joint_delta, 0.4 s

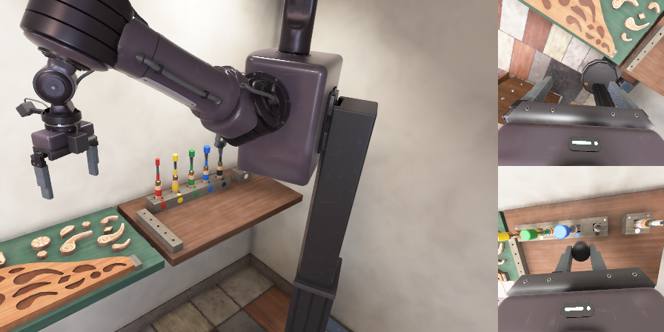R joints 64 91 -81 110 -59 -9 132, 417 -439 237, 25 1 -97, -41 -90 -12, 32. L joints 146 55 -143 116 -75 24 140, 426 307 400, 0 0 -100, 0 -100 0, 110. Torso joints 898. Base. Camera -122 764 765, 28 -86 -43, -93 -36 9

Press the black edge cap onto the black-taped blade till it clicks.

R495505512394518577414489 L500501500500500500500500 B500500500
